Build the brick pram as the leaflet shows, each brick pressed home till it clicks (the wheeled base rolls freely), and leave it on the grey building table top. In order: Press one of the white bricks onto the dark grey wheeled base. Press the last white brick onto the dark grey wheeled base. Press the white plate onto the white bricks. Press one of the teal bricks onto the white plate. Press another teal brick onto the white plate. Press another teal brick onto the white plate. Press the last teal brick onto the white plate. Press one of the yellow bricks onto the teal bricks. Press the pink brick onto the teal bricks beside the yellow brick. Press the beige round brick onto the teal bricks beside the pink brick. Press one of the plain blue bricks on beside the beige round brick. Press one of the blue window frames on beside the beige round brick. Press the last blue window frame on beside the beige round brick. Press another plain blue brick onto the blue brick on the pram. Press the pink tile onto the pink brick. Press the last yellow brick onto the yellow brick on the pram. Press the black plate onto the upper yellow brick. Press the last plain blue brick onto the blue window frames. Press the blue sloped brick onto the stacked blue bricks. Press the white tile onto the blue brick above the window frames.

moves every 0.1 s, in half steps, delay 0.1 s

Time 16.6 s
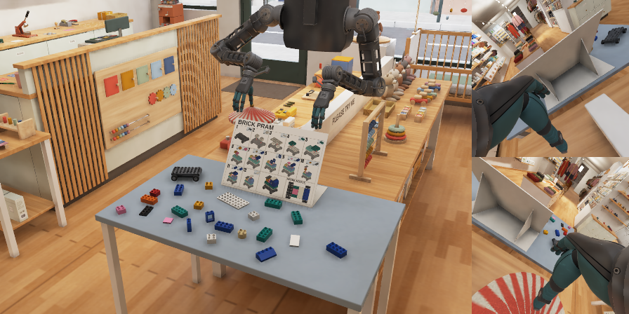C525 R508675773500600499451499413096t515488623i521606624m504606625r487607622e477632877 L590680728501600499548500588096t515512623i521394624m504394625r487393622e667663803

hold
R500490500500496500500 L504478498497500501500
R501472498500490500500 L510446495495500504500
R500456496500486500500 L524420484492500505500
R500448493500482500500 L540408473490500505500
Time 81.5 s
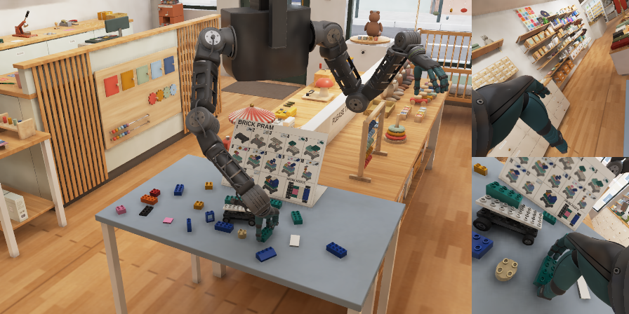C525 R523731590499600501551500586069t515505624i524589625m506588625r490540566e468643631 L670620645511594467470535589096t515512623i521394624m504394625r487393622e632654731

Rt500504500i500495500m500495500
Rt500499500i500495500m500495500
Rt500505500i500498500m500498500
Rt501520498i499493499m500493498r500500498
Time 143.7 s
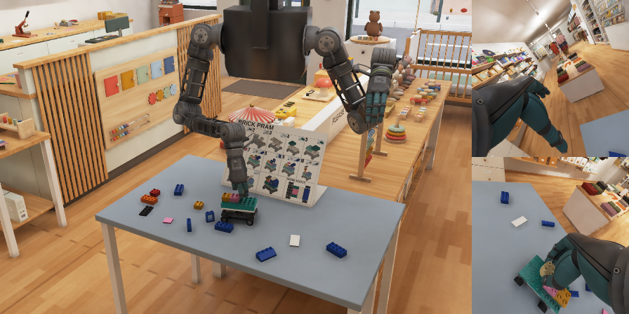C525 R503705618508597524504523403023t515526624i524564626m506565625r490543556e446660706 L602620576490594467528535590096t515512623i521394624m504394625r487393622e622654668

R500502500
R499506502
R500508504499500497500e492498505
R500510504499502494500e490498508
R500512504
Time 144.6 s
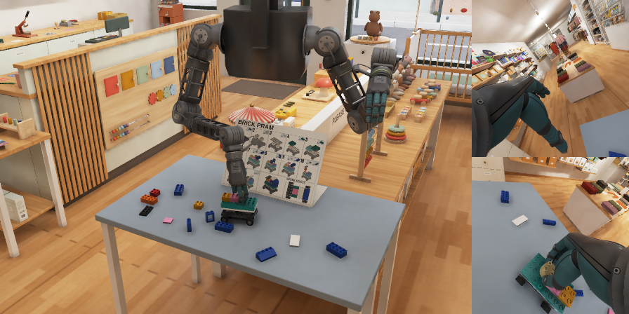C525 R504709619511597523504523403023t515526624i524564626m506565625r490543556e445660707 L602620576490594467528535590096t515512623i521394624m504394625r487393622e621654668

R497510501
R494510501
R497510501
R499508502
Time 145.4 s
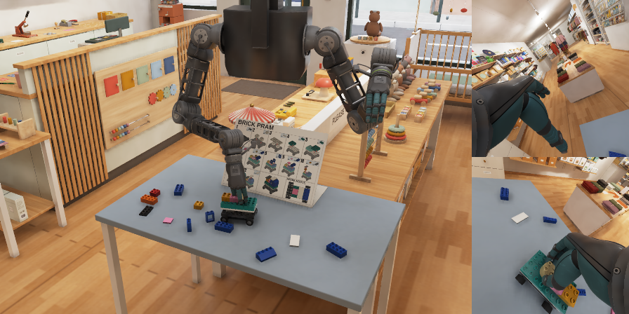C525 R503712619511597523504523403023t515526624i524564626m506565625r490543556e445660708 L602620576490594467528535590096t515512623i521394624m504394625r487393622e621654668

R504502509483500504500
R502502513472500506500
R503504514467500508500
R502506513472500506500
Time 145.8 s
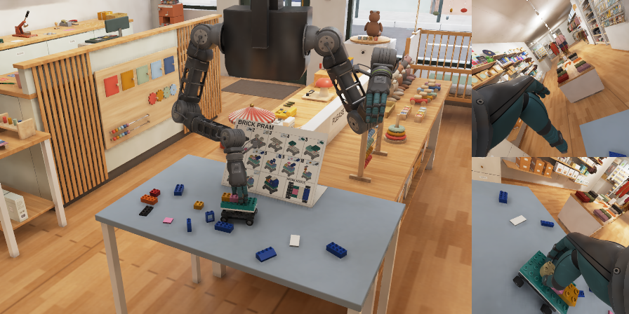C525 R503712620507599509503509400023t514526624i524564626m506565625r490543556e444661713 L602620576490594467528535590096t515512623i521394624m504394625r487393622e621654668

R502510508485500502500
R500514507
R499516506
R497520508502500501500
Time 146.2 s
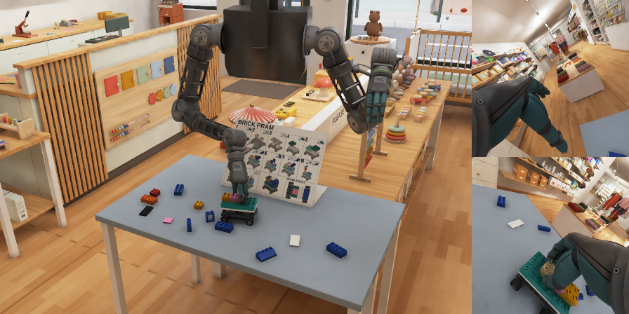C525 R503713621506600498503498400023t514526624i524564626m506565625r490543556e443661719 L602620576490594467528535590096t515512623i521394624m504394625r487393622e621654668

R496524510
R501500503500500500500
R502500501502500501500
hold
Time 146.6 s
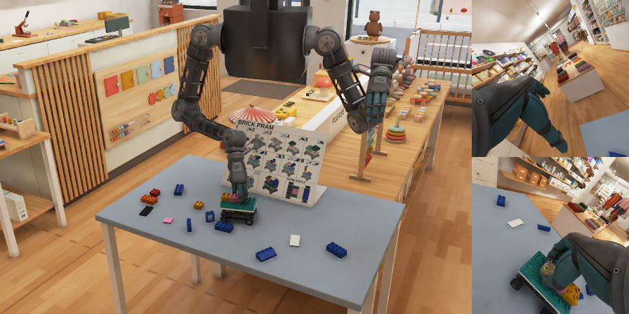C525 R503713621506600498503498400023t514526624i524565626m506566625r490543556e443661719 L602621576490594467528535590096t515512623i521394624m504394625r487393622e621654668

hold
hold
hold
hold
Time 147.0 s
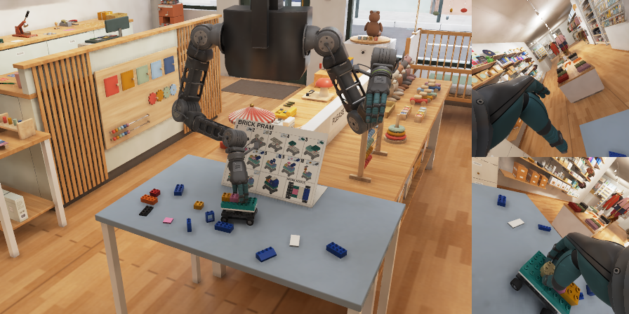C525 R503713621505600499504499400023t514526624i524564626m506566625r490543556e443661719 L602620576490594467528535590096t515512623i521394624m504394625r487393622e621654668

R500502500t503520494i499489497m500491497
R500504500t501506499i500497499m500497499
Rt500499500i500501500m500501500
R500502500t500497500i499504500m500504500
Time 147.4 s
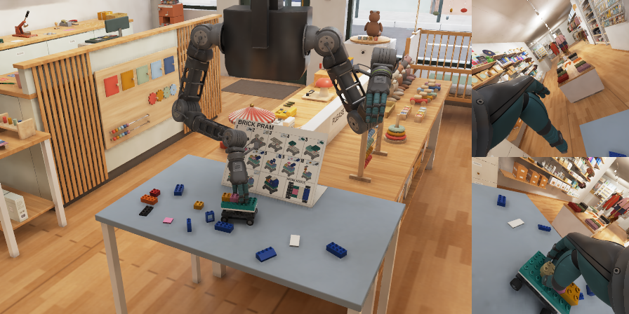C525 R503713621505600499504499400025t514525624i524565626m506566625r490543556e443661719 L602620576490594467528535590096t515512623i521394624m504394625r487393622e621654668

R500498500t500496500i499507500m500506500r500500501
R500492500t500483499i500518499m500518500r500498505
R498472499500498500500t501474499i500526499m500528500r500497506
R496458495500492500500t501480500i500520500m500520500r500498506
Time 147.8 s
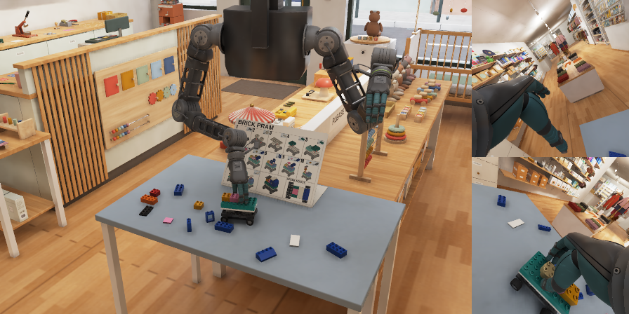C525 R503712621505600499504499400049t514515624i524578626m506579625r490541559e443661719 L602620576490594467528535590096t515512623i521394624m504394625r487393622e621654668

R483464482500480500500t500490500i500510500r500500505
R471482470502468501500m500501500r500500504
R464492463501462503500t500501500
R463498461499460502500
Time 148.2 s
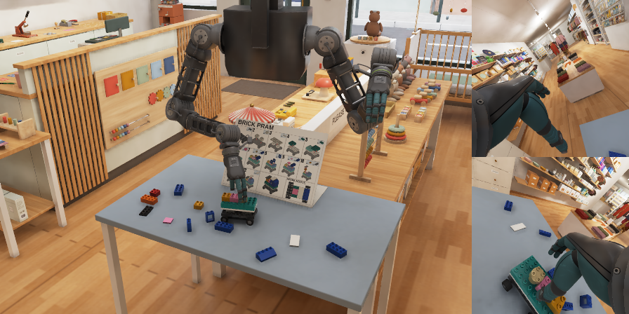C525 R499706617504600500520499402079t515500624i524593626m506594625r490540565e437659714 L602620576490594467528535590096t515512623i521394624m504394625r487393622e621654668

R465502462500462500500r500500501
R462502462502462501500
R464504463500462500500
R466508465500460500500
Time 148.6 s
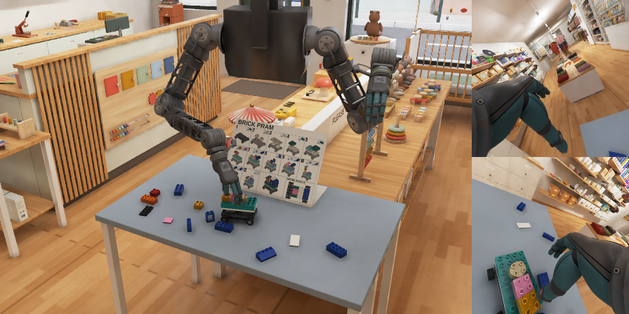C525 R492706609503600501546500411078t515500624i524593626m506594625r490540566e428652705 L602620576490594467528535590096t515512623i521394624m504394625r487393622e621654668

R473524471500460500500
R479536477500462500500
R487548487500462500500
R493550493500462500500
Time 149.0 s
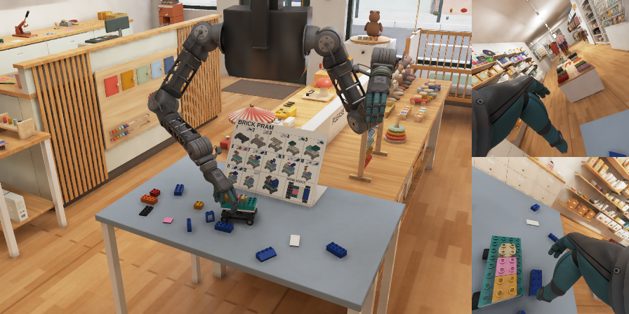C525 R487710604502600502567500425078t515500624i524593626m506594625r490540566e423646696 L602620576490594467528535590096t515512623i521394624m504394625r487393622e621654668

R496552495500462500500
R498550496497462501500
R498546499497464501500
R500538500500470500500
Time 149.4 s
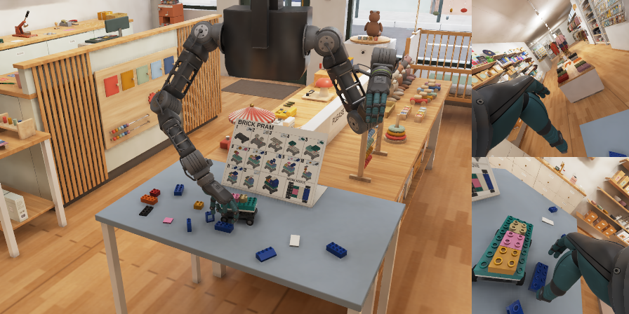C525 R485722602501600501586500449078t515500624i524593626m506594625r490540566e427645690 L602620576490594467528535590096t515512623i521394624m504394625r487393622e621654668

R500524500500482500500
hold
hold
hold
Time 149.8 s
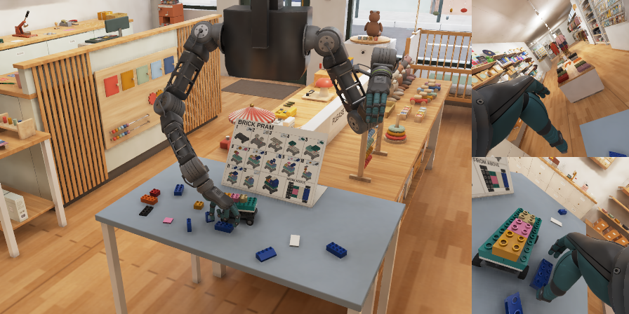C525 R486726602501600501591500459078t515500624i524593626m506594625r490540566e431646687 L602620576490594467528535590096t515512623i521394624m504394625r487393622e621654668

R500510500
R502522501
R502526501
R502522501
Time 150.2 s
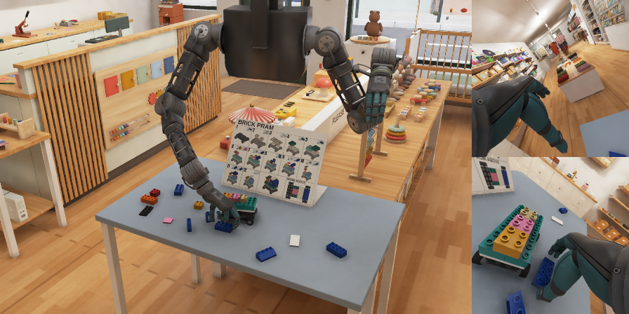C525 R486729603501600501591500459078t515500624i524593626m506594625r490540566e432646686 L602620576490594467528535590096t515512623i521394624m504394625r487393622e621654668

R500514500
hold
hold
R500500500
Rt500507500i500496500m500495500
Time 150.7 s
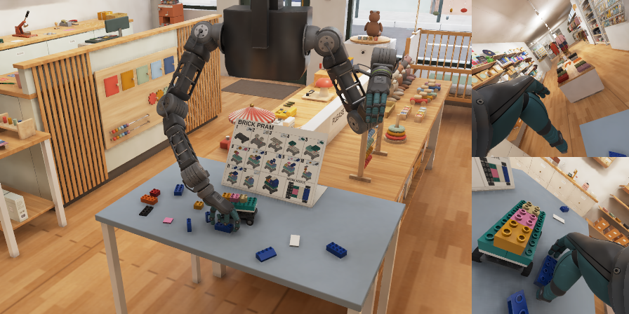C525 R486731603501600501591500459078t515500624i524593626m506594625r490540566e434647686 L602620576490594467528535590096t515512623i521394624m504394625r487393622e621654668

hold
Rt500507500i500496500m500495500
Rt500506500i500496500m500495500
Rt500505500i500495500m500495500
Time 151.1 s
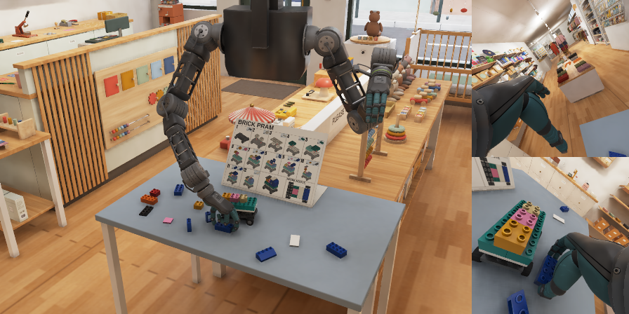C525 R485731603501600501591500459066t515507624i524589625m506588625r490540566e434647686 L602620576490594467528535590096t515512623i521394624m504394625r487393622e621654668

Rt500505500m500495500
Rt500500501i500495500m500500501
Rt500507500i500497500m500497500
Rt501521498i499492500m500491499r500500498
Rt502534493i499486499m499484497r500500497
R500496500500502500500t503535492i499483498m499483496
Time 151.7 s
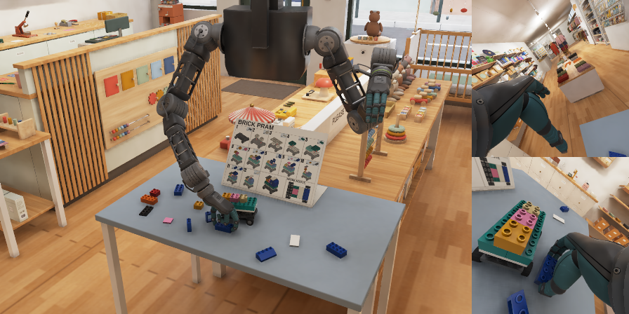C525 R485731603501600501591500459059t515511624i524585626m506585626r490540566e434647686 L602620576490594467528535590096t515512623i521394624m504394625r487393622e621654668

R500482500500508500500t503535492i499481498m499481496r500500497
R500466500497514501500r500500497
R499454502496524500500m500481496
R502450504496532500500t502535491r500500497
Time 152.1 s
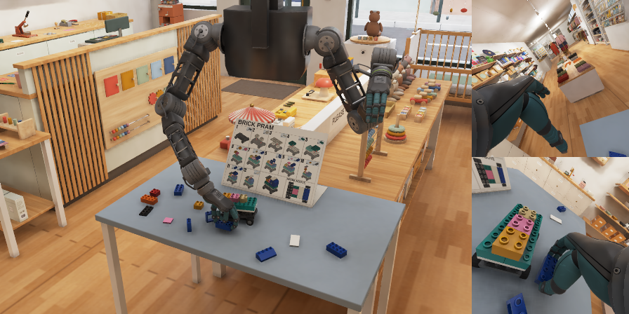C525 R486728602500600501589500454057t515512624i524585625m506585625r490540562e431646688 L602620576490594467528535590096t515512623i521394624m504394625r487393622e621654668

R504448505496538500500
R508448505496538500500r500501497e473498533
R510448506494538499500
R514450508496538500500
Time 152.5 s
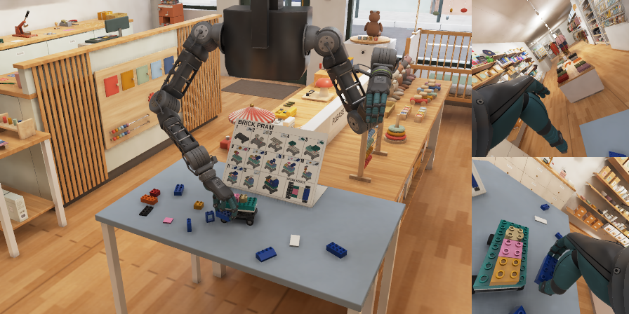C525 R486717603500600497575498433057t515512624i524585626m506585625r490540558e424646695 L602620576490594467528535590096t515512623i521394624m504394625r487393622e621654668

R517450511496538500500r500501499
R521452511494538501500
R527458517493538503500
R532464520493538503500r500501499
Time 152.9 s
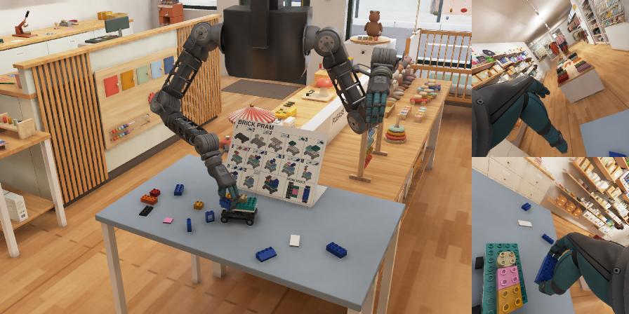C525 R489707605499600493554495416057t515512624i524585626m507585625r490542557e425649703 L602620576490594467528535590096t515512623i521394624m504394625r487393622e621654668

R539474524494538501500
R542484526496538502500
R546492528495536504500
R547496527495536504500
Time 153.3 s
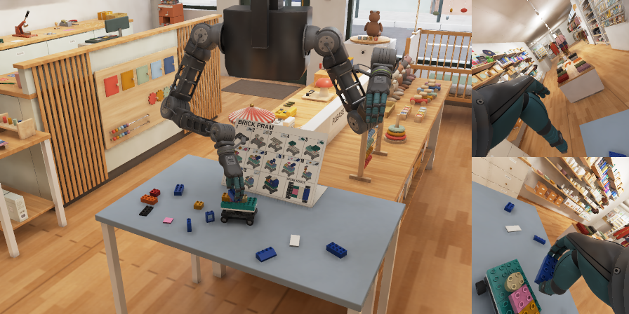C525 R497701610496599490529492405057t515512624i524585626m507585625r490543556e435657710 L602620576490594467528535590096t515512623i521394624m504394625r487393622e621654668

R546500528495538504500
R546500528495538504500
R546506528496538507500
R544512525496536507500e571512511
